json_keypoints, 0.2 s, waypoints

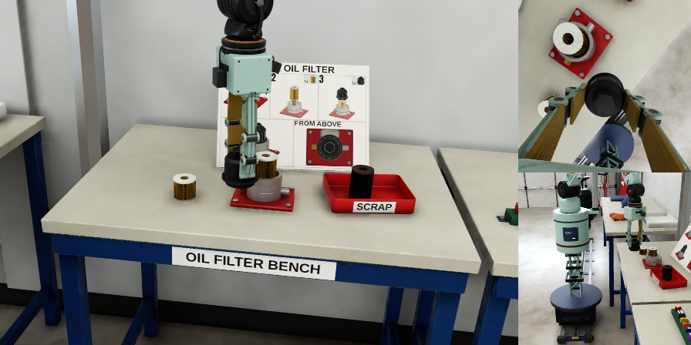R 576 460 145, 1 0 -100, 47 -88 0, 69. Base. Camera 720 -692 618, -8 91 -40, 99 11 4
{"arm": {"points": [575.6, 460.4, 264.5, 555.6, 499.7, 144.4, 597.0, 421.3, 144.6]}, "base": [0.0, 0.0, 0.000]}

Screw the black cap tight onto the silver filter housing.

{"arm": {"points": [591.4, 496.5, 295.1, 571.9, 531.0, 175.3, 610.2, 462.9, 175.0]}, "base": [0.1, -0.1, 0.000]}
